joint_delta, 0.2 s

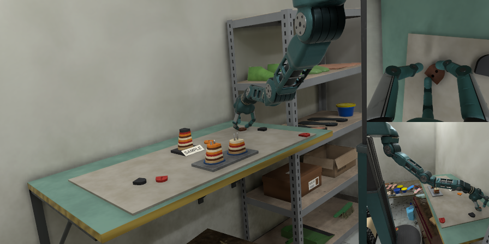R joints 31 47 42 20 -21 159, 700 -348 36, 45 -20 -87, -80 35 -49, 35, tips 0 -20 151, 24 14 153, -24 14 153. Torso joints 713. Base. Camera -428 905 409, 77 -61 -20, -64 -76 -11

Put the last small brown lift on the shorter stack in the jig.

R519456621631387366485t500500500i491495497m508495497 B500500500
